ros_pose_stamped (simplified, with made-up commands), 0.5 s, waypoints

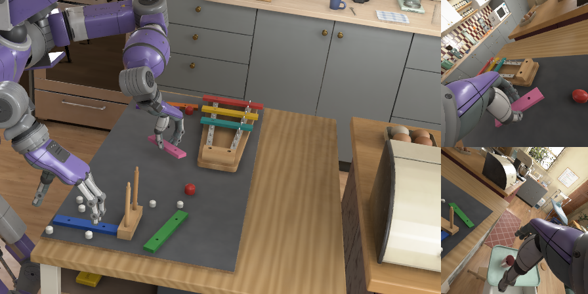R 388 -434 1097, 0 0 -100, 100 0 0, 96, tips 15 -12 123, 21 106 124, 4 106 125, -13 107 122. L 465 105 965, -1 0 -100, -61 -79 0, 23, tips 15 -27 124, 24 -65 125, 7 -66 126, -10 -42 57. Base. Camera 723 -1346 1767, -7 88 -48, 98 14 12
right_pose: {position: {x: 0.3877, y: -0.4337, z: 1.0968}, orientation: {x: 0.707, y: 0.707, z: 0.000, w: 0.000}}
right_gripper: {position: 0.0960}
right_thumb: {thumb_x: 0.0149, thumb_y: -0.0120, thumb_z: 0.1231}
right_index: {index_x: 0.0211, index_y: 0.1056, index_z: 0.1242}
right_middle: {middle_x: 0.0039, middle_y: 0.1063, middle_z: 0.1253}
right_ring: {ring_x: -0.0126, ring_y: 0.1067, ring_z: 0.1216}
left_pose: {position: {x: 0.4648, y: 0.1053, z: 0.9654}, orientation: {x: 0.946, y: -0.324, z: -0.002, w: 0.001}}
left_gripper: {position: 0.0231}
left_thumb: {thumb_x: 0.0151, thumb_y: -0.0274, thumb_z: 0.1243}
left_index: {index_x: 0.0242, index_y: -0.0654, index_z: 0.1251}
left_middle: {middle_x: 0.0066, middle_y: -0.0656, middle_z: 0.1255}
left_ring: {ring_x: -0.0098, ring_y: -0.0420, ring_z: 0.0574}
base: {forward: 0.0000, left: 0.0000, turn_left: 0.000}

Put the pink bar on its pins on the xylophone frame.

right_pose: {position: {x: 0.3878, y: -0.4335, z: 1.0971}, orientation: {x: 0.707, y: 0.707, z: 0.000, w: 0.000}}
left_pose: {position: {x: 0.5626, y: 0.2018, z: 0.9710}, orientation: {x: 0.997, y: -0.081, z: -0.001, w: 0.001}}
left_gripper: {position: 0.0087}
left_thumb: {thumb_x: 0.0152, thumb_y: -0.0352, thumb_z: 0.1230}
left_index: {index_x: 0.0231, index_y: -0.0619, index_z: 0.1242}
left_middle: {middle_x: 0.0057, middle_y: -0.0624, middle_z: 0.1241}
left_ring: {ring_x: -0.0098, ring_y: -0.0411, ring_z: 0.0581}
base: {forward: 0.0000, left: 0.0001, turn_left: 0.000}
